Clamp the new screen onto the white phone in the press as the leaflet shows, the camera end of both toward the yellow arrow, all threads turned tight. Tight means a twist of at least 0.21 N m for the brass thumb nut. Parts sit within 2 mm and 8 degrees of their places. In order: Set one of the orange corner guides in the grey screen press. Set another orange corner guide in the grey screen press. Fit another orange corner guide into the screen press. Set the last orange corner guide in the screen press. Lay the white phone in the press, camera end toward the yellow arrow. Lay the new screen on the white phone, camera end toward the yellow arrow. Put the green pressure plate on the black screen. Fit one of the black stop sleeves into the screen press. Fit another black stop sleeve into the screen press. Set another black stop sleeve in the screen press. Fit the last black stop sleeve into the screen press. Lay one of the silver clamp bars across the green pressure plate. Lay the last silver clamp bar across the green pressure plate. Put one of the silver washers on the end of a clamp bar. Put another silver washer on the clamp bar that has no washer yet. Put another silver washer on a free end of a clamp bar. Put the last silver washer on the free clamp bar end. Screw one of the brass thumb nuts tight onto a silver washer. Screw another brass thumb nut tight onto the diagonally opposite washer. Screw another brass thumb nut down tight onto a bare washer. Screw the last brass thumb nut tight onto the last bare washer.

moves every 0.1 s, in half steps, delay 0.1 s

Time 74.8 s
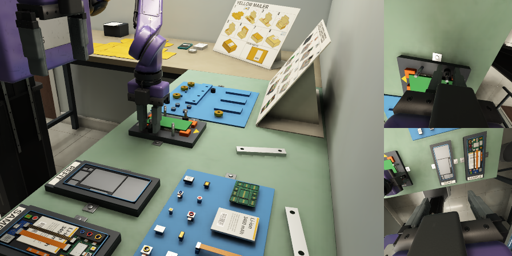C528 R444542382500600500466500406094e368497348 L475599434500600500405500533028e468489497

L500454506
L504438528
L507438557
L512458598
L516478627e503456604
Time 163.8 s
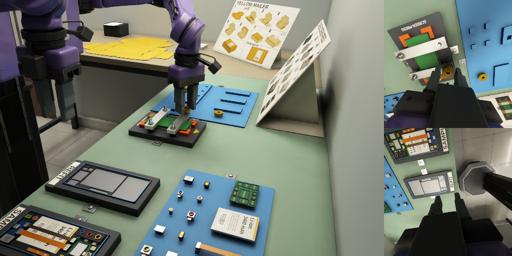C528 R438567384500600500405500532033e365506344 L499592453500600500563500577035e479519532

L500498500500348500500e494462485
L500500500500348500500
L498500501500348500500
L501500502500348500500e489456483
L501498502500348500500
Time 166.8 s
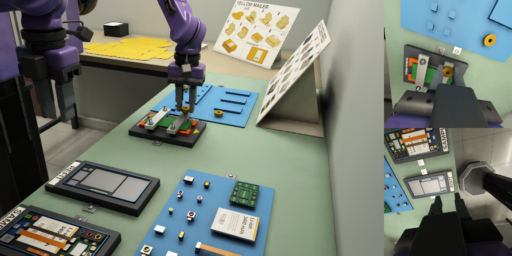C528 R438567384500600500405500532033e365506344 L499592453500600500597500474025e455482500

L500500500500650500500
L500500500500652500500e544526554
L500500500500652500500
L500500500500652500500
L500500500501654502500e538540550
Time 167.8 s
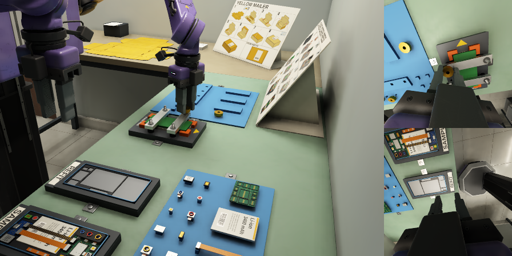C528 R439567384500600500405500532033e365506344 L499592453500600500423500437025e471495520

L499500498500652500500
L499500498500654500500e520550531
L499500498500654500500
L499500498500654500500e516548524
L499500498500652500500
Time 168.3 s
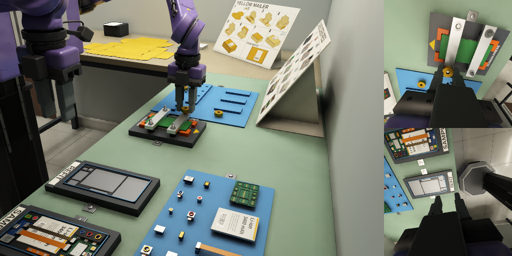C528 R438567384500600500405500532033e365506344 L499592453500600500409500542025e476505527

L499500498500652500500e512546519
L499500498500652500500
L500500500500654500500e508544516
L500500500500654500500
L500500500500654500500e506544511
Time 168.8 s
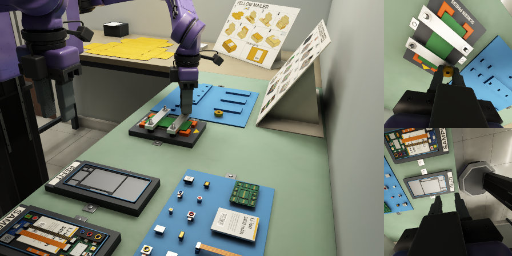C528 R438567384500600500405500532033e365506344 L499592453500600500498500600025e478514531

L500500500500652500500
L500500500500652500500e504542509
L500500500500654500500
L500500500500654500500e502540506
L500500500500626500500
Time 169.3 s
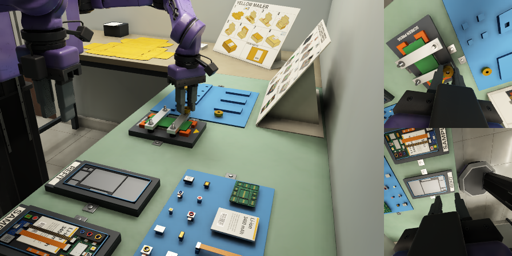C528 R438567384500600500405500532033e365506344 L499592453500600500589500546025e479522533

L500500500500578500500
L500500500500536500500
hold
hold
hold
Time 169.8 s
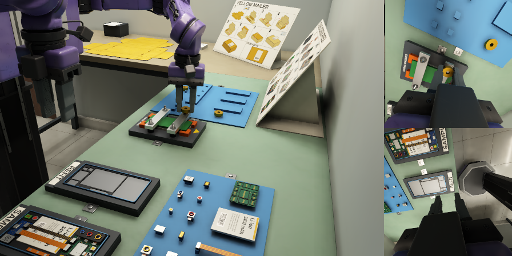C528 R438567384500600500405500532033e365506344 L499592453500600500599500490025e479526533

L500500500500500500510
hold
hold
hold
L498500501500490500500
L498500501500450500500
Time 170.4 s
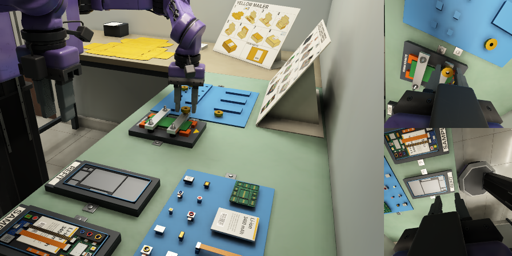C528 R438567384500600500405500532033e365506344 L499592453500600500599500490035e479526533

L500500500500404500500e499480498
L500498500500368500500
L500498500500354500500e499470492
L500498500500350500500
L500500500500348500500
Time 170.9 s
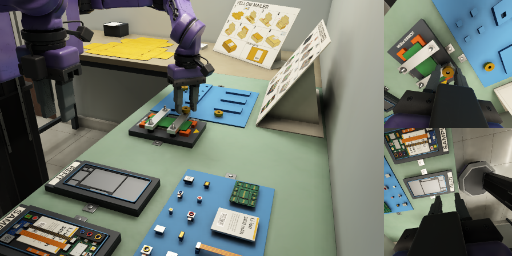C528 R438567384500600500405500532033e365506344 L499592453500600500585500553035e479522533

L500500500500348500500e496462489
L500500500500348500500
L501500502500348500500e494464489
L501500502500348500500
L500498500500348500500e491460482
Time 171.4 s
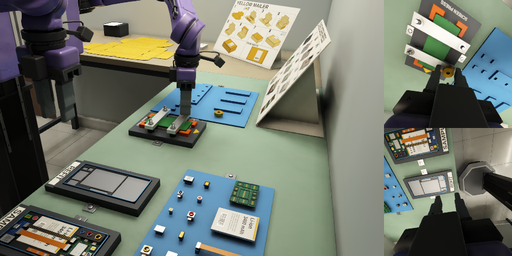C528 R438567384500600500405500532033e365506344 L499592453500600500491500600035e478514530

L500498500500348500500
L500498500500348500500e488458479
R500500500 L500500500500348500500
L500500500500348500500e484458476
L500500500500348500500
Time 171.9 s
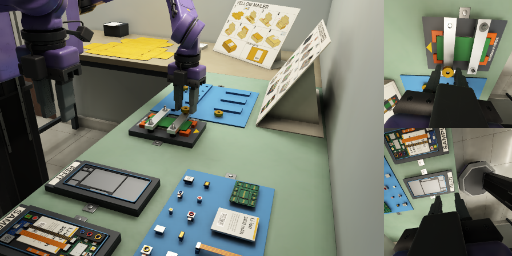C528 R438567384500600500405500532033e365506344 L499592453500600500407500536035e476504526

L500498500500348500500
L500498500500348500500e477456468
L500498500500348500500
L501500502500348500500
L501500502500350500500e470462460
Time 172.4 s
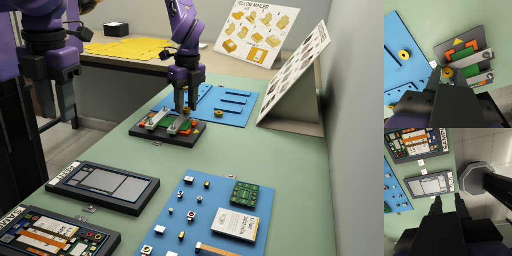C528 R438567384500600500405500532033e365506344 L499592452500600500427500432035e471495519

L500500500500350500500
L500500500500348500500
L500498500500348500500e463468454
L500498500500348500500
L500498500499350498500
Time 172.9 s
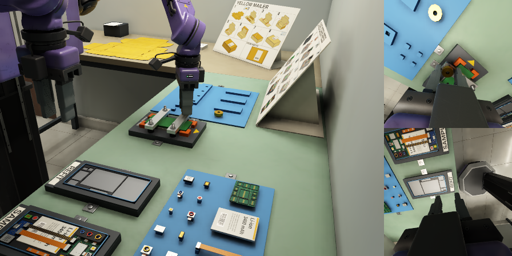C528 R438567384500600500405500532033e365506344 L499593453500600500528500404035e464487510

L500500500499350498500e460480451
L500500500500356500500
L501500502500392500500
L503500501500434500465
hold
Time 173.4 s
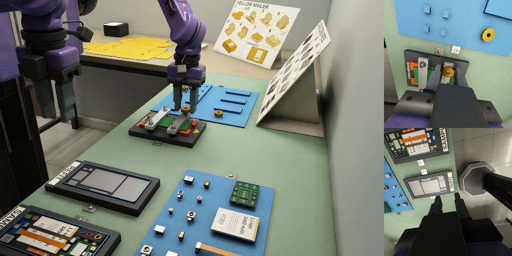C528 R438567384500600500405500532033e365506344 L498592453500600500597500476035e456483500

L500500500500490500500
hold
L500500500500508500500
L500500500500550500500
L500500500500598500500
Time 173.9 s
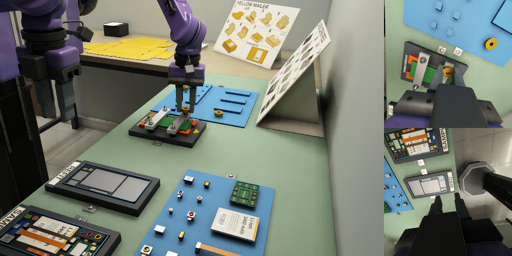C528 R438567384500600500405500532033e365506344 L499592453500600500599500488025e455483499

L500500500500634500500e539514547
L500500500500648500500
L500500500498652501500
L500500500498652501500e543530557
L500500500501652502500
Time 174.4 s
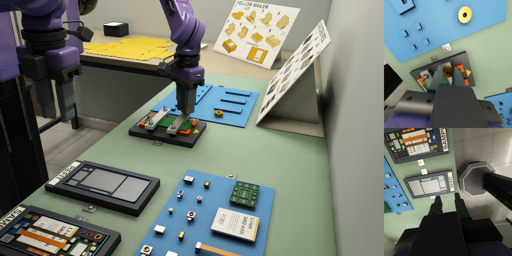C528 R438567384500600500405500532033e365506344 L499592453500600500554500416025e462485507

L500500500501652502500e541540553
L500500500501652502500
L500500500501652502500
L500500500500652500500e531546544
L500500500500652500500
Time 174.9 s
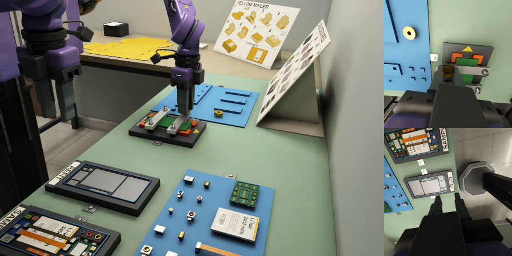C528 R439567384500600500405500532033e365506344 L499593453500600500448500415025e469493517

L500500500500654500500
L500500500501654502500e524548534
L499500498501654502500
L499500498501652502500
L499500498498652501500e516548526
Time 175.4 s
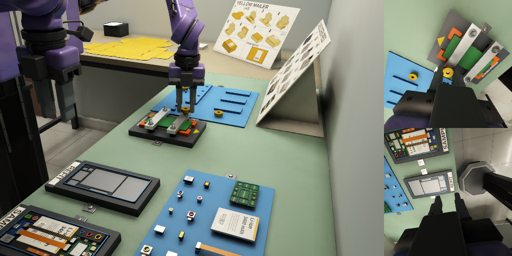C528 R439567384500600500405500532033e365506344 L499593453500600500400500510025e475502525

L500500500499652503500
L500500500501654502500e513552523
L500500500500654500500
L500500500500654500500
L500500500500652500500e507542512
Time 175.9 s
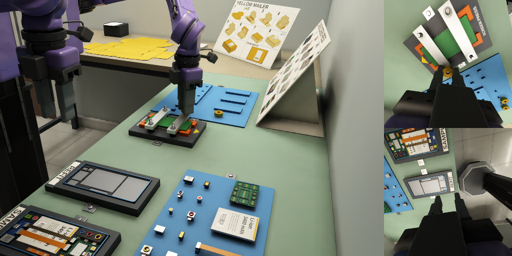C528 R438567384500600500405500532033e365506344 L499593453500600500465500594025e478512530

L500500500500652500500
L500500500500652500500e505542509
L500500500500654500500
L500500500500654500500e503538507
L500500500500654500500e502538506
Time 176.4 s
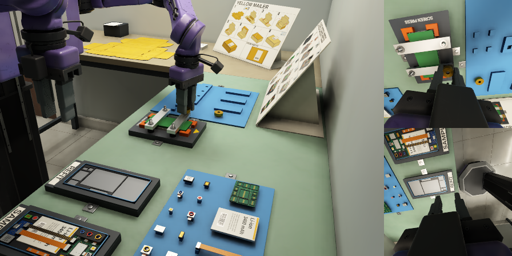C528 R438567384500600500405500532033e365506344 L499593453500600500569500572025e479520532

L500500500500644500500
L500500500500604500500
Le501514502
L500500500500520500500
hold
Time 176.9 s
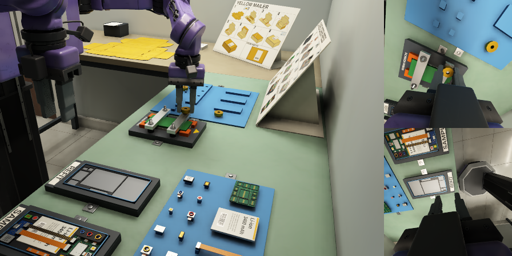C528 R438567384500600500405500532033e365506344 L499593453500600500600500492025e479526534

hold
hold
L500500500500500500510
hold
hold
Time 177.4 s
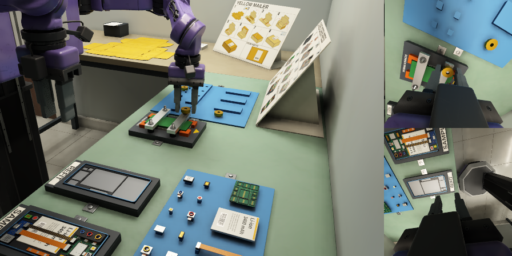C528 R438567384500600500405500532033e365506344 L499593453500600500600500490035e479527534

hold
L498500501500474500500
L500500500500426500500e500486496
L500498500500384500500
L500498500500358500500e499468496
L500500500500350500500
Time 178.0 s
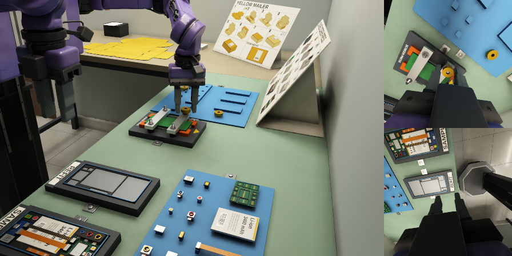C528 R438567384500600500405500532033e365506344 L499593453500600500597500523035e479525533

L500500500500348500500e497464493
L500498500500348500500
L500498500500348500500e496462489
L500500500500348500500
L500500500500348500500e493462488
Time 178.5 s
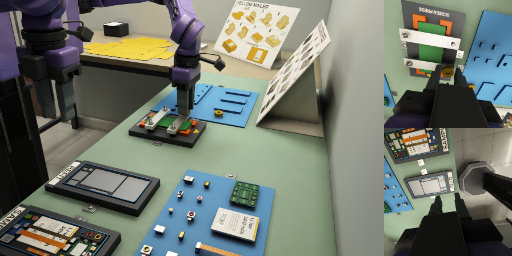C528 R438567384500600500405500532033e365506344 L499593452500600500523500597035e478516531

L500500500500348500500
L500500500500348500500e490460485
L501498502500348500500
L500498500500350500500e488458479
L500498500500350500500
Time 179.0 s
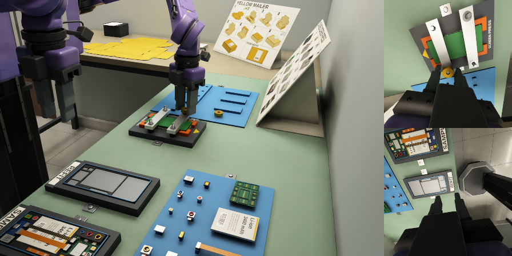C528 R438567384500600500405500532033e365506344 L499593452500600500423500564035e477508528

L500500500500348500500e484458474
L501500502500348500500
L500500500500348500500
L500498500500348500500e477458468
L500498500500348500500
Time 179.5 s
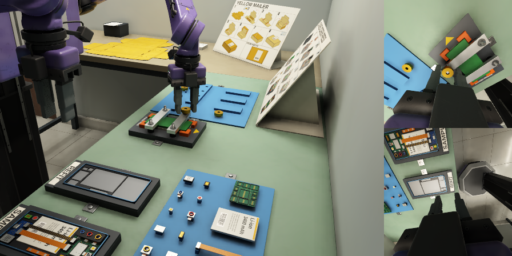C528 R438567384500600500405500532033e365506344 L499593453500600500408500460035e473498522

L500498500498348501500
L500500500500348500500e469460458
L501500502500348500500
L501500502500350500500
L501500502500350500500e463470454
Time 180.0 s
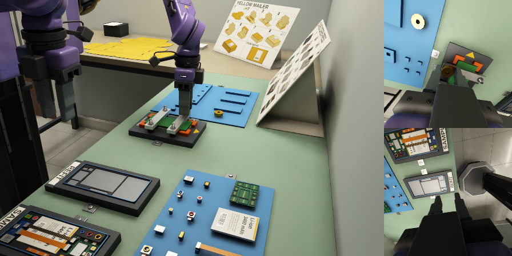C528 R438567384500600500405500532033e365506344 L499593452500600500495500400035e467490513

L500498500500350500500
L500498500500348500500
L500498500500348500500e459480449
L500500500500372500500
L500500500500414500500
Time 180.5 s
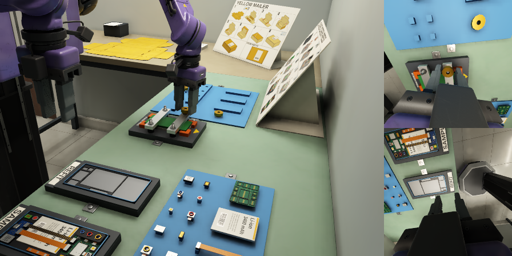C528 R438567384500600500405500532033e365506344 L499593453500600500587500451035e458484503

L500500500499456498465
L503500501499482498500
L500500500
hold
L500500500500526500500
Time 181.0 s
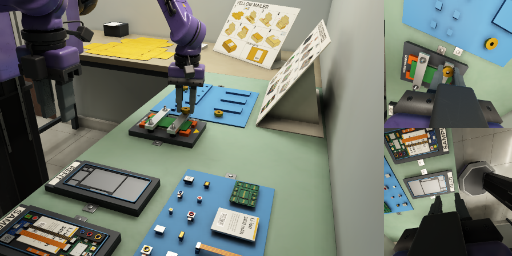C528 R438567384500600500405500532033e365506344 L499593453500600500599500489025e455483499

L500500500500570500500e521508526
L500500500500610500500
L500500500500632500500
L500500500500640500500e541522551
L500500500500642500500
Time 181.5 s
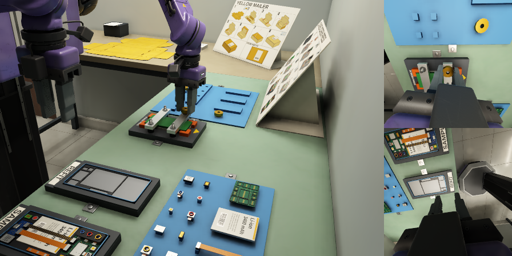C528 R438567384500600500405500532033e365506344 L499593453500600500581500441025e459484504

L500500500501642502500
L500500500501642502500e538532550
L500500500501642502500
L500500500500642500500
L500500500500642500500e531540544
